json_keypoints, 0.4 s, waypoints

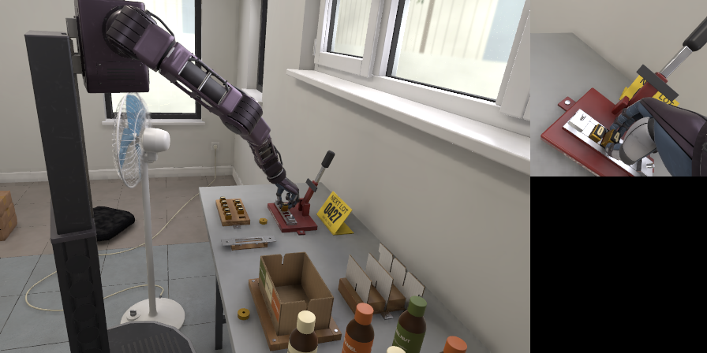R 548 -128 50, -4 7 -100, 96 -29 -6, 16, tips 12 24 104, 20 51 105, 5 52 105, -9 36 47, -18 35 43. Base. Camera -94 -1102 612, 46 81 -37, 88 -47 6
{"arm": {"points": [553.0, -137.1, 169.8, 531.2, -123.3, 51.2, 565.2, -133.5, 49.1], "thumb": [12.0, 23.6, 104.0], "index": [19.8, 51.2, 105.5], "middle": [5.1, 52.3, 104.7], "ring": [-8.9, 35.7, 47.2], "little": [-18.4, 34.9, 42.8]}, "base": [0.0, 0.0, 0.000]}

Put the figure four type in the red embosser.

{"arm": {"points": [547.4, -126.8, 162.0, 537.2, -123.4, 42.1, 557.0, -129.4, 42.0], "thumb": [13.1, 35.8, 100.8], "index": [18.5, 44.0, 102.8], "middle": [4.6, 48.3, 103.1], "ring": [-9.1, 35.9, 47.2], "little": [-18.1, 34.9, 42.8]}}
